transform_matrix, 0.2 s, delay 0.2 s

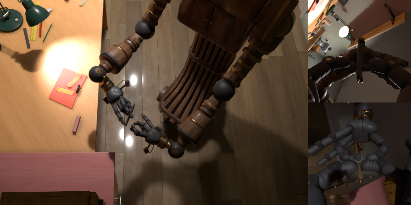R 589 -77 232, 13 92 -36, 64 20 74, 5, tips 0 -13 129, 23 76 145, 0 9 130, -23 82 143. L 615 -47 200, 11 -99 6, 65 12 75, 25, tips 0 23 129, 23 -103 129, 0 -20 131, -23 -103 129. Camera 1036 270 1579, -37 -20 -91, -59 80 7
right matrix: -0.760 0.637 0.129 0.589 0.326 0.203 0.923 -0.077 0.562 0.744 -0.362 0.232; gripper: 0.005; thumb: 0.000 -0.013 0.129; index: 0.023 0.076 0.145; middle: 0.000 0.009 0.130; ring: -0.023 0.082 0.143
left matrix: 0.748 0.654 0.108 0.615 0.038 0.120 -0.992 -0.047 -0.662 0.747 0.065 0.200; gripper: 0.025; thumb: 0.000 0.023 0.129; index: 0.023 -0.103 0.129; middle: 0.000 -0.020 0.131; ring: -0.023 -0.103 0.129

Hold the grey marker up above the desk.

right matrix: -0.756 0.625 0.194 0.589 0.395 0.199 0.897 -0.077 0.522 0.755 -0.397 0.230; gripper: 0.000; thumb: 0.000 -0.006 0.125; index: 0.023 0.077 0.145; middle: 0.000 -0.002 0.123; ring: -0.023 0.079 0.145
left matrix: 0.748 0.655 0.105 0.618 0.036 0.118 -0.992 -0.068 -0.663 0.746 0.065 0.200; gripper: 0.017; thumb: 0.000 0.020 0.128; index: 0.023 -0.100 0.131; middle: 0.000 -0.015 0.129; ring: -0.023 -0.100 0.131
